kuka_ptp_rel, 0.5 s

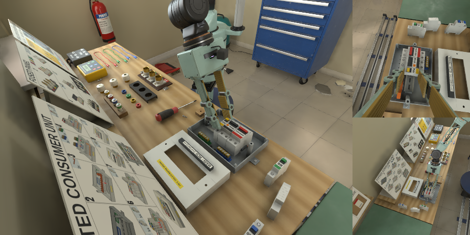R joints -17 38 106 48 25 92, 808 352 88, 19 38 -90, 89 -45 0, 44. Torso joints 41. Base. Camera 1275 465 534, -63 -39 -67, -44 89 -10

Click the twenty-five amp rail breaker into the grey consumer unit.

PTP_REL {A1 0.09, A2 -0.96, A3 -0.48, A4 -2.56, A5 1.38, A6 2.73}
GRIP(54.4)
